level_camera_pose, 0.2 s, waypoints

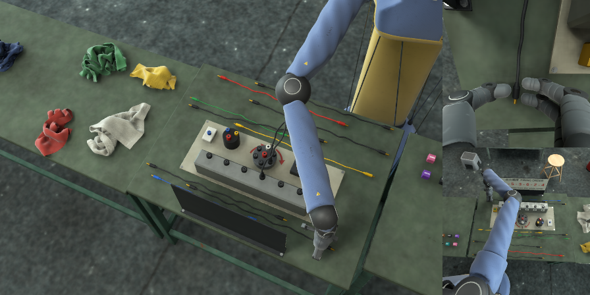R 233 1740 482, 8 100 2, 47 -5 88, 17, tips 0 -20 159, 15 19 160, -15 20 160. Base. Camera 2623, -8 88 47, 100 9 0
R558935370508600502547495588017t500500500i500500500m500500500 B500500500

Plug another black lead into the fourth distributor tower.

R559936370508600501549495587017i500501500
